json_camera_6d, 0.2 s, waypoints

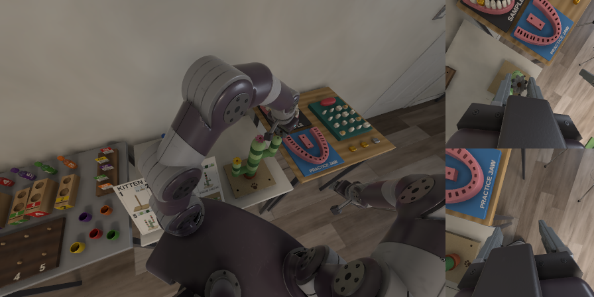R 492 185 683, 31 24 92, 71 58 -39, 78. L 234 -71 665, 29 30 91, 66 63 -42, 36. Base. Head 25 57. Camera 892, 0 -55 -84
{"right": {"position": [0.492, 0.185, 0.683], "rotation": [0.632, -0.775, -0.006, 0.712, 0.583, -0.391], "gripper": 0.078}, "left": {"position": [0.234, -0.071, 0.665], "rotation": [0.695, -0.719, 0.012, 0.657, 0.628, -0.417], "gripper": 0.036}, "base": [0.000, 0.000, 0.000], "head": [0.430, 0.990]}

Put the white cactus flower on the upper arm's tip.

{"right": {"position": [0.492, 0.185, 0.683], "rotation": [0.631, -0.776, 0.006, 0.717, 0.580, -0.387], "gripper": 0.078}, "left": {"position": [0.234, -0.063, 0.678], "rotation": [0.692, -0.722, 0.015, 0.661, 0.625, -0.416], "gripper": 0.034}, "base": [0.000, 0.000, -0.001], "head": [0.423, 0.990]}
